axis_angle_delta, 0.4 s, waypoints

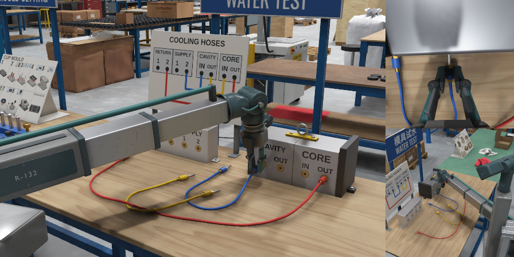R 584 680 62, 6 22 -97, 96 -27 0, 17. Base. Camera 812 -577 610, -31 90 -32, 95 33 -1

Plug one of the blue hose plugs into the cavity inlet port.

position: 0.9 3.1 -0.1; rotation: 0.92 -0.38 0.06 1.7; gripper: 0.0
base: 0.0 0.0 0.0
